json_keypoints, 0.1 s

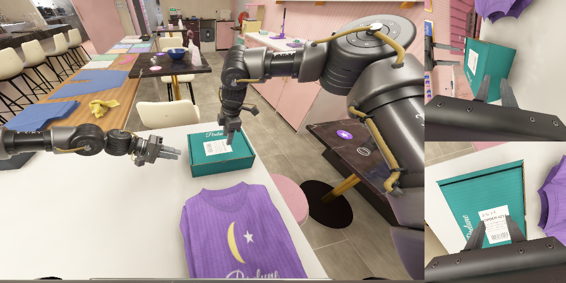R 559 -61 137, -1 4 -100, -98 -21 0, 45. L 508 150 88, 17 -84 -52, -10 51 -86, 23. Base. Head 0 45. Camera 131 0 542, 71 0 -71, 0 -100 0
{"right": {"points": [560.5, -65.7, 257.0, 591.1, -54.8, 137.1, 527.9, -68.2, 137.1]}, "left": {"points": [488.6, 250.5, 149.6, 506.3, 160.5, 69.3, 510.6, 138.6, 106.2]}, "base": [0.0, 0.0, 0.000], "head": [0.001, 0.785]}

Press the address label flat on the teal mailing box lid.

{"right": {"points": [558.6, -76.7, 275.8, 591.7, -64.7, 156.2, 525.5, -78.1, 155.6]}, "left": {"points": [479.4, 265.4, 163.5, 496.2, 177.6, 80.2, 501.1, 153.6, 119.3]}, "head": [0.002, 0.785]}
